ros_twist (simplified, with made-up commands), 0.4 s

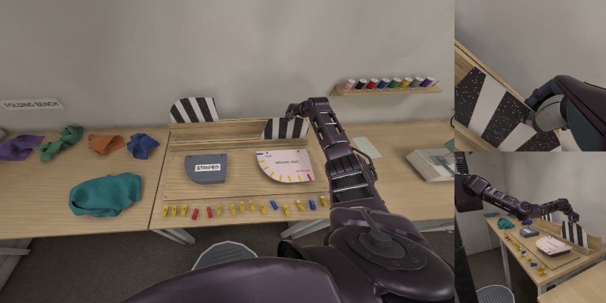R 622 -432 168, 12 -2 -99, 98 -15 13, 0, tips 12 35 104, 20 45 105, 5 44 105, -9 34 53, -18 33 48. Base. Head -12 53. Camera 124 -19 672, 58 -12 -80, -21 -98 0

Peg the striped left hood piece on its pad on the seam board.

twist: {linear: {x: 0.000, y: 0.000, z: 0.045}, angular: {x: 0.00, y: 0.00, z: 0.00}}
gripper: {position: 0.000}
thumb: {thumb_x: 0.000, thumb_y: 0.000, thumb_z: 0.000}
index: {index_x: 0.000, index_y: 0.000, index_z: 0.000}
middle: {middle_x: 0.001, middle_y: -0.002, middle_z: 0.000}
ring: {ring_x: 0.000, ring_y: 0.000, ring_z: -0.004}
little: {little_x: -0.001, little_y: 0.000, little_z: -0.006}
cmd_vel: {linear: {x: 0.000, y: 0.000}, angular: {z: 0.000}}
head: {pan: 0.00, tilt: 0.00}
